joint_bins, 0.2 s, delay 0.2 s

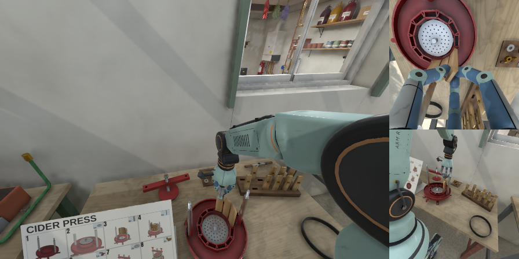R joints -2 5 111 1 55 32, 391 21 187, -4 2 -100, 86 -51 -4, 5, tips 0 -16 147, 7 4 145, -7 5 144. Torso joints 199. Base. Camera 66 194 693, 85 -16 -50, -18 -98 0

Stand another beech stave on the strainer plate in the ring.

128 129 130 128 125 128 0 128 128 128 128 128 128 128 128 128 128 128 128 128
